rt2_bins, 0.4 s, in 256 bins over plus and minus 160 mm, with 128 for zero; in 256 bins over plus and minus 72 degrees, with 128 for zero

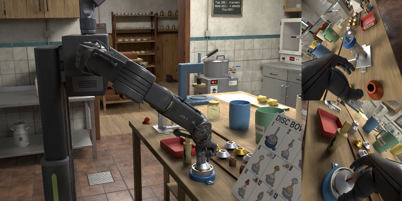R 454 -278 55, -2 0 -100, 57 82 -1, 65, tips 12 1 105, 20 78 105, 5 78 105, -8 33 53, -18 33 49. L 320 422 122, 0 0 -100, -71 71 0, 44, tips 13 -11 105, 20 -68 106, 5 -68 105, -9 -34 56, -18 -33 50. Base. Camera 157 -1349 546, 10 97 -23, 99 -11 -2

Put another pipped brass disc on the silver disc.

0 129 129 177 127 127 123 50 128 128 128 128 128 128 128 128 128 128 128 129 128 127 129 128 128 128 128 128 128 114 128 128 128 128 128 128 128 128 128 128 128 128 128 128 128 128 128 128
